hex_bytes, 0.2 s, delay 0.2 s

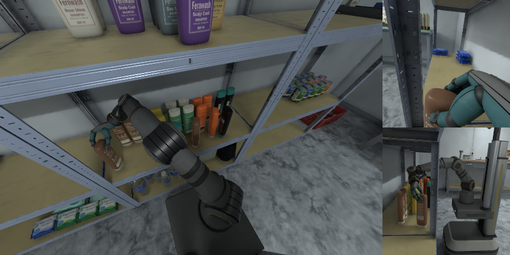R -378 454 291, -9 75 -65, -100 -9 3, 29, tips 13 15 104, 17 56 105, 3 57 105. Base. Camera 640, 0 75 66, 100 0 0

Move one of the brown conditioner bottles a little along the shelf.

7FD7FC7F8800800800D52800800800800800800800800800800800800
